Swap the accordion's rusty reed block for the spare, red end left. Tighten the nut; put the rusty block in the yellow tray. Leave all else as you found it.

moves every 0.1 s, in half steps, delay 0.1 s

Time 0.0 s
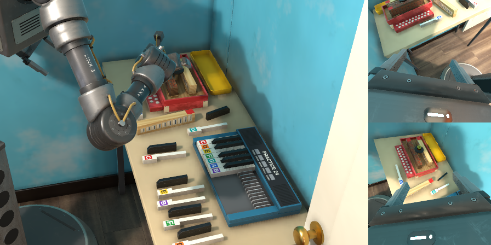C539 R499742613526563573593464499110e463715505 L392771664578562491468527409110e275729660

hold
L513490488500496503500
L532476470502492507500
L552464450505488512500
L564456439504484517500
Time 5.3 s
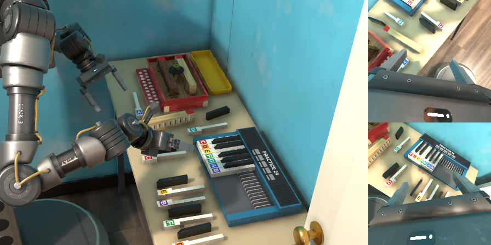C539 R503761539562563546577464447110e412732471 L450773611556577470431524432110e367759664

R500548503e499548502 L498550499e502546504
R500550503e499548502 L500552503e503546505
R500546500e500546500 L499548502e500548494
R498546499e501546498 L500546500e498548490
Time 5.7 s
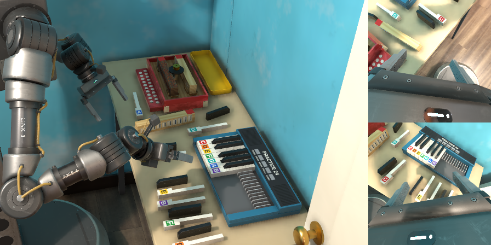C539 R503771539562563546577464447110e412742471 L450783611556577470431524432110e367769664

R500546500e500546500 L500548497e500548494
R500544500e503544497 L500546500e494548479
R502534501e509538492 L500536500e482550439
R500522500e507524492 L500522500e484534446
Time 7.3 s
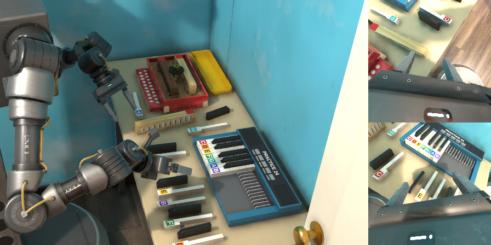C539 R503782539562563546576464447110e413755469 L462789616554574459425520437070e386778675

L562460533512486513500e676346609
L553462536512482516500e662326576
L554460542515476519500e648312547
L556462549516472522500e620318518
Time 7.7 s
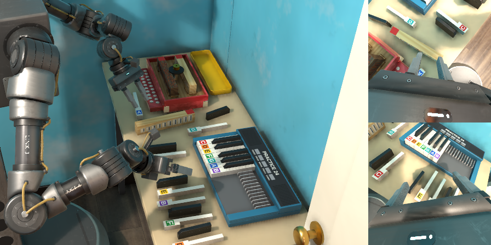C539 R503782539562563546577464447110e413755469 L476781623549583473431518430038e428739698

L556464552516472522500e589336501
L549468553513472525500e563364492
L545470558513470525500e545386489
L541474563510470525500e530402489
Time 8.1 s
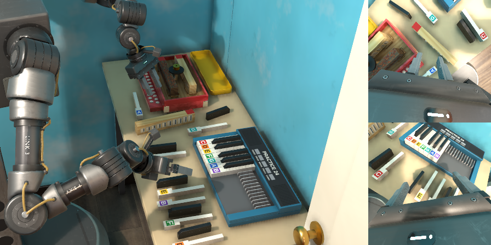C539 R503782539562563546577464447110e413755469 L485775633540591489442515420038e441715699

L540478567507470525500e520412496
L539484574506470527500e513418498
L538488581504470525500e508416497
L537494591503472524500e507424498
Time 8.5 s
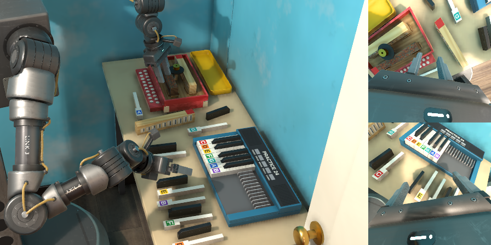C539 R503782539562563546577464447110e413755469 L494771647524597501458511410038e446697697

L535500600499472523500e501438496
L534506604496472523500e501450496
L531510607494474519500e502466491
L527510593495478514500e505486488
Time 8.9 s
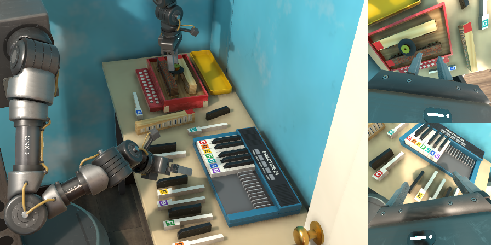C539 R503782539562563546577464447110e413755469 L502772671506600502478503402038e447682695

L519508572495484512500
L511506545496490507500
L504504520
hold
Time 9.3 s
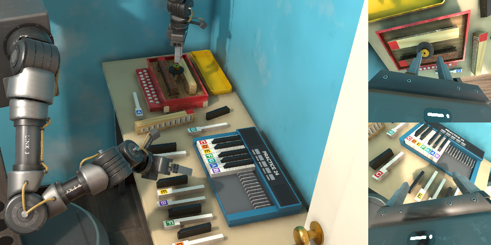C539 R503782539562563546577464447110e413755469 L504773681500600499486499401038e448683693

hold
L493520508500498500497
L491540516500496500497
L490550518
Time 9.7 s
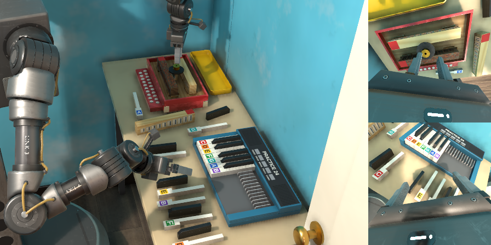C539 R503782539562563546577464447110e413755469 L504775682500600500487500401035e448684694

L491548513
L495540506
L496534502
L500518500
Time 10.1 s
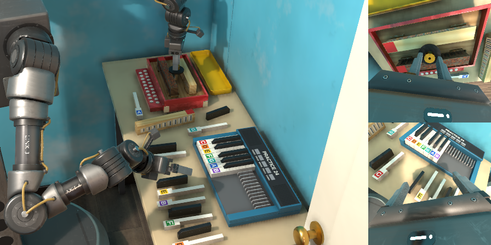C539 R503782539562563546577464447110e413755469 L502785684500600500488500401035e447690695

hold
hold
L500500500500498500465
hold
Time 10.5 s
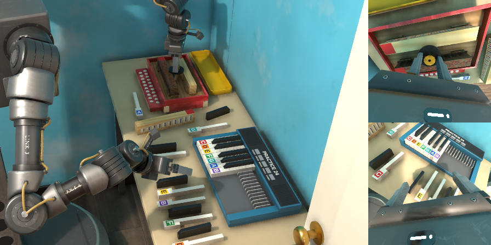C539 R503782539562563546577464447110e413755469 L502786684500600500488500401035e447692695

L500500500500500500500
hold
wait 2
L500500500500458500500
L500500500500414500500
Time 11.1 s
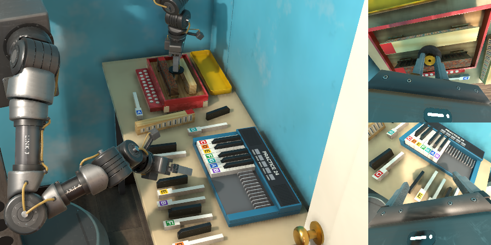C539 R503782539562563546577464447110e413755469 L502786684500600500488500401025e447692695

L500500500500390500500
L500500500500390500500e502510501
L500500500500390500500e503500500
L500500500500392500500
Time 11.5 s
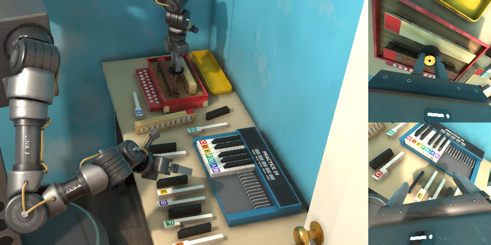C539 R503782539562563546577464447110e413755469 L502786684500600500560500420025e447695695

L500500500500390500500e499500502
L500500500500390500500e500494500
L500500500500390500500
L500500500500390500500e500502500
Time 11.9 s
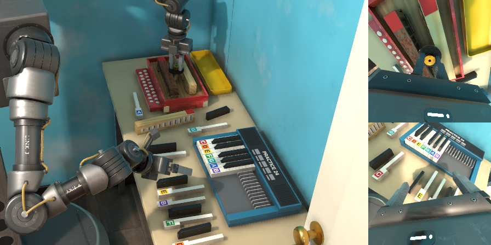C539 R503782539562563546577464447110e413755469 L503786684500600500599500485025e446696696

L499500502500390500500e503494500
L499500502500390500500e500494500
L497500500500390500500
L497500500500390500500e502500501
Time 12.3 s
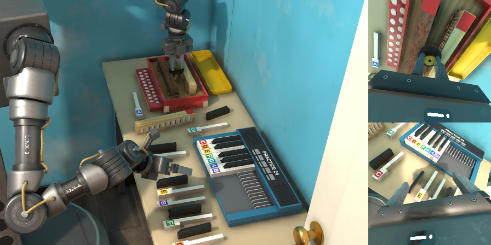C539 R503782539562563546577464447110e413755470 L503786684500600500581500559025e446696696

L497500500500392500500
L497500500500392500500e504496498
L497500500500390500500e500496500
L497500500500390500500e500496500
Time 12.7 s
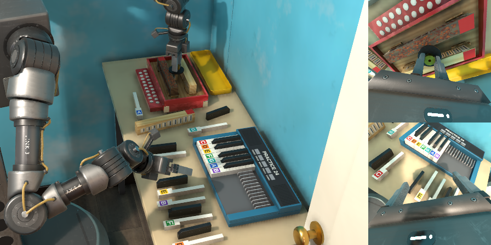C539 R503782539562563546577464447110e413755470 L503786684500600500527500596025e447695695

L498500499500390500500
L498500499500398500500
L498500499500434500500
L498500499500472500500
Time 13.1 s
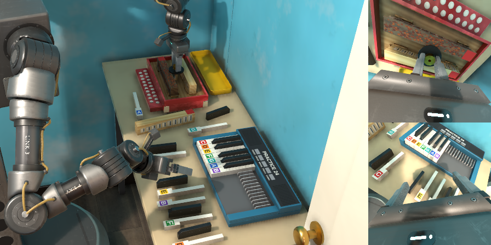C539 R503782539562563546577464447110e413755469 L503786684500600500453500589025e447697695

hold
hold
L498500499500500500511
hold
hold
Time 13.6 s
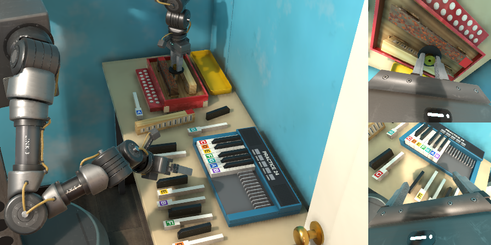C539 R503782539562563546577464447110e413755469 L503786684500600500442500582025e446697695

hold
L499498502500508500500
L499500502500544500500e502484501
L500500500500584500500
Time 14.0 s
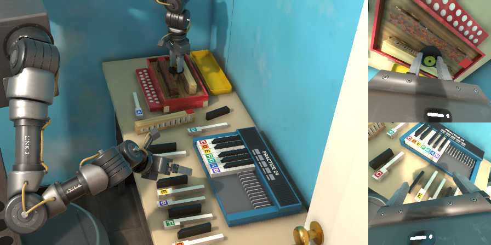C539 R503782539562563546577464447110e413755469 L502786684500600500446500584036e446696695

L501498498500608500500
L498498499500612500500
L500500500500610500500
L499502502500612500500e501472496
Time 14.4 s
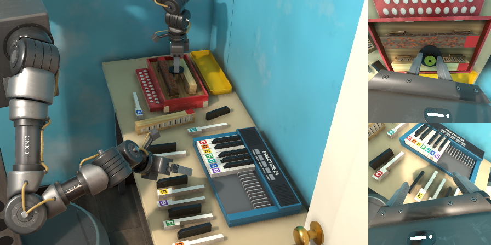C539 R503782539562563546577464447110e413755470 L502786684500600501507499600036e447693695

L502500501500612500500
L500498500500610500500
L498498499500610500500e501490498
Re501500498 L500500500500610500500e500500500
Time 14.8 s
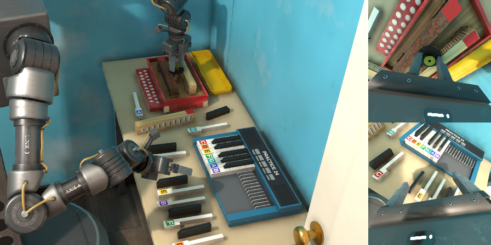C539 R503782539562563546577464447110e413755470 L503786684500600500576500565036e448688694

L502500501500610500500e500504500
L500502500500612500500e497504500
L501496498500612500500e502500501
L500500500500612500500
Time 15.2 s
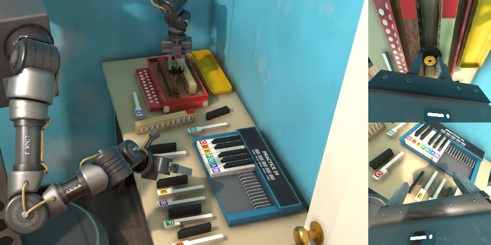C539 R503782539562563546577464447110e413755469 L503786684500600500600500493036e447688694

L499500502500610500500e503498500
L499500502500610500500e499504502
L499500502500612500500e500502503
L500500500500612500500e500502500
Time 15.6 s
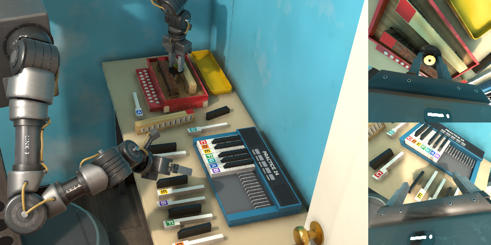C539 R503782539562563546577464447110e413755470 L502786684500600500565500424036e448688694

L500500500500612500500
L500500497500610500500e500500497
L500498500500610500500e498500499
L499500502500612500500e497506503
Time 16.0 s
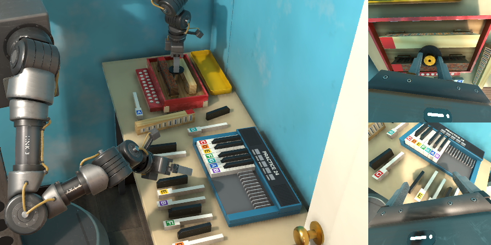C539 R503782539562563546577464447110e413755469 L503786684500600500483500401036e448688693

L499500502500612500500
L500500500500612500500e501496498
L501498498500610500500e500504500
L500500500499610502500
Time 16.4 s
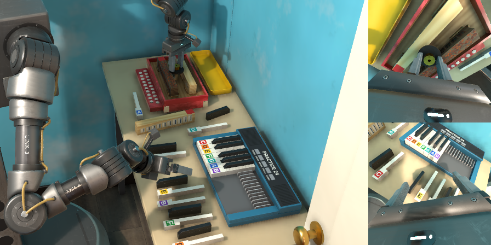C539 R503782539562563546577464447110e413755470 L502786684500600500424500435036e448687693

L499500502500612500500e498490496
L500498500500604500500
L499500502500568500500
hold
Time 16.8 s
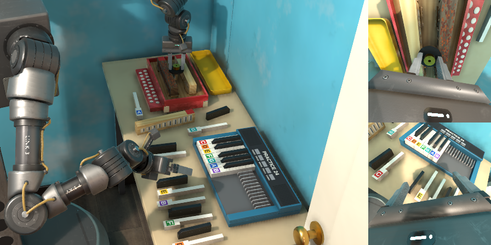C539 R503782539562563546577464447110e413755469 L502786684500600500400500506036e448686693

L500500500
L500500500500500500464
hold
hold
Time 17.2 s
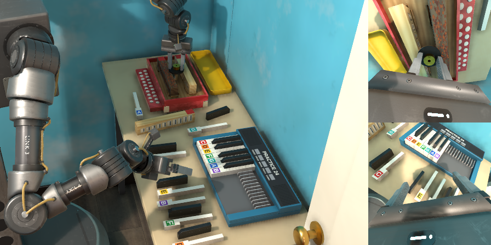C539 R503782539562563546577464447110e413755470 L502786684500600500402500518035e448685692

hold
hold
hold
L498500499500492500500
L498500499500456500500
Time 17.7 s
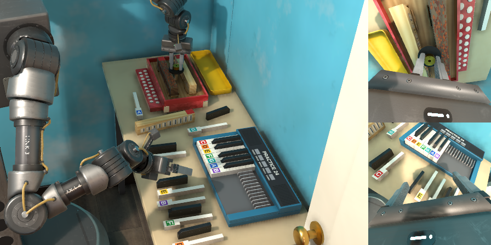C539 R503782539562563546577464447110e413755470 L503786684500600500402500518025e448685692

L498500499500418500500
L498500499500396500500
L498500499500390500500
L498500499500388500500
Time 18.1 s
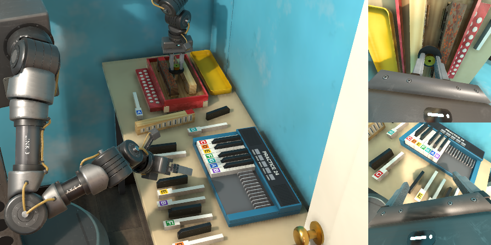C539 R503782539562563546577464447110e413755469 L503786684500600500404500471025e448688694

L498500499500388500500
L498500499500388500500
L498500499500388500500
L498500499500390500500e495516503
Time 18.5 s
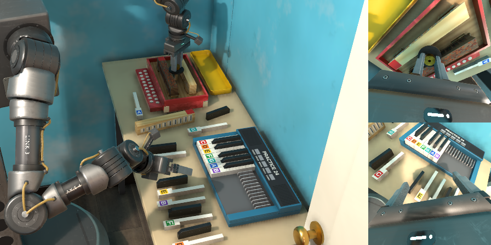C539 R503782539562563546577464447110e413755469 L503786684500600500453500412025e447693695

L498500499500390500500e496506502
L498500499500390500500e496502502
L498500499500390500500e496498502
L498500499500390500500e496498502
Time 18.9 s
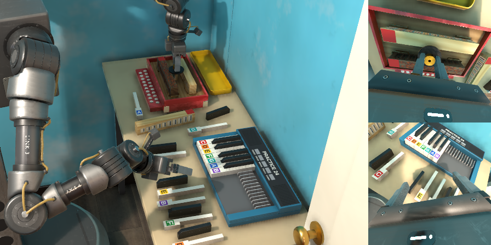C539 R503782539562563546577464447110e413755470 L503786684500600500529500404025e447695695

L498500499500390500500e499500502
L498500499500390500500e499500502
L498500499500390500500e499500502
L498500499500390500500e503498500
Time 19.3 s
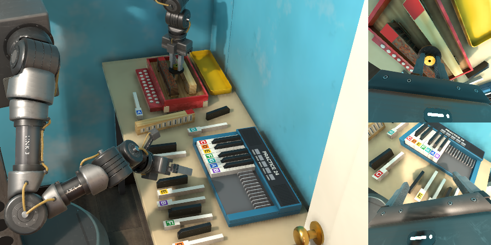C539 R503782539562563546577464447110e413755469 L503786684500600500592500461025e447695696

L498500499500388500500
L498500499500390500500e503500500
L498500499500390500500e503498500
L498500499500390500500e503498500
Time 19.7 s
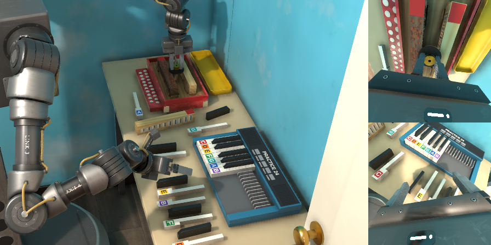C539 R503782539562563546577464447110e413755470 L503786684500600500596500528025e446695696

L498500499500390500500e503498500
L498500499500390500500e500496500
L498500499500388500500
L498500499500388500500e500504500
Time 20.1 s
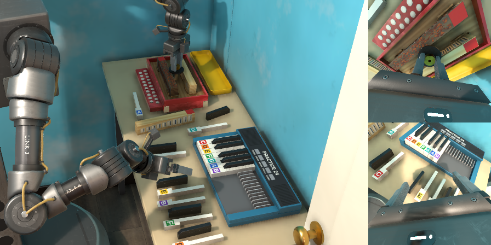C539 R503782539562563546577464447110e413755470 L502786684500600500540500592025e446695696

L498500499500390500500e504498498
L498500499500390500500
L500500500500398500500
L500500500500432500500
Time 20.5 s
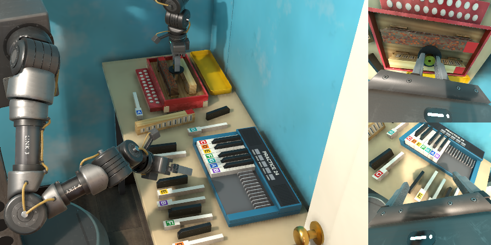C539 R503782539562563546577464447110e413755470 L502786684500600500465500594025e446697696

hold
hold
hold
L500500500500500500511
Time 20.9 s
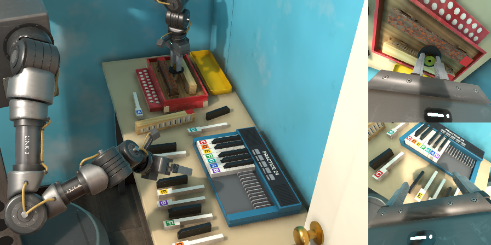C539 R503782539562563546577464447110e413755470 L502786684500600500446500584025e446697696

hold
hold
hold
L500500500500524500500
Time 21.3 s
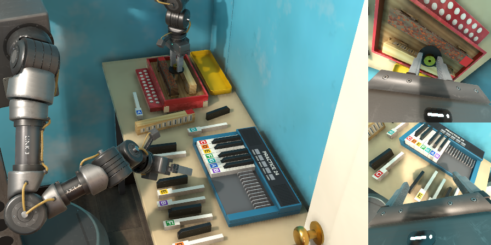C539 R503782539562563546577464447110e413755470 L503786684500600500446500584036e446698695

L500500500500564500500e504484498
L500498500500598500500
L500498500500610500500
L498500499500612500500
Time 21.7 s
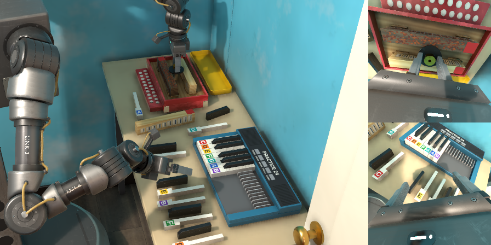C539 R503782539562563546577464447110e413755470 L503786684500600500502500600036e447694695

L500500500500610500500e505470494
L499500502500612500500
L499498502500610500500
L500500500500610500500
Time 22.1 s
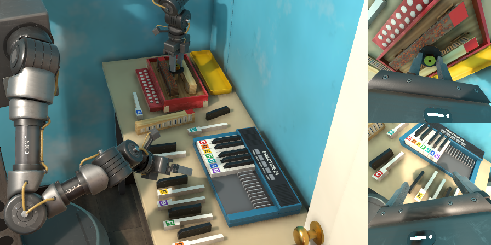C539 R503782539562563546577464447110e413755470 L502786684500600500565500576036e447689694

L500500500500610500500e503496500
L500500500500612500500
L499500502500610500500e497504503
L500498500500610500500
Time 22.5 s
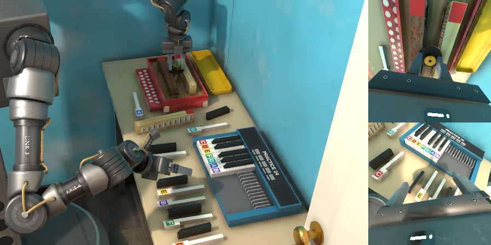C539 R503782539562563546577464447110e413755470 L503786684500600500600500498036e448687694

L500500500500610500500e500504500
L501498498500612500500e498506499
L499500502500612500500
L499500502500612500500e502496501
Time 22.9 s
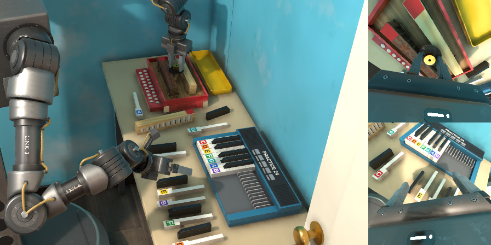C539 R503782539562563546577464447110e413755470 L502786684500600500577500436036e448688694

L500500500500612500500e503500500
L500500500500612500500e500504500
L500500500500612500500e500502500
L500500500500612500500e502502501
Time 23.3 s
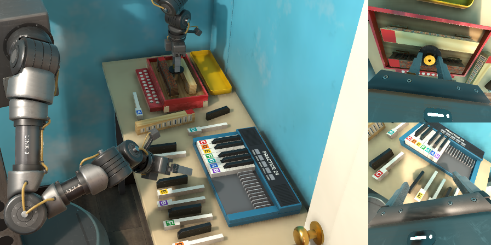C539 R503782539562563546577464447110e413755470 L502786684500600500508500400036e448687694

L500500500500610500500
L500498500500610500500e500498500
L500500500500612500500e500500500
L500500500499612502500e502506504
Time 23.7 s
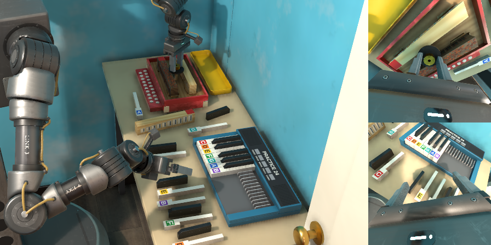C539 R503782539562563546577464447110e413755470 L502786684500600500428500430036e448687693

Re501496498 L500500500500612500500e500502500
L500500500500610500500
L500498500500612500500e504482493
L497502500499588502500
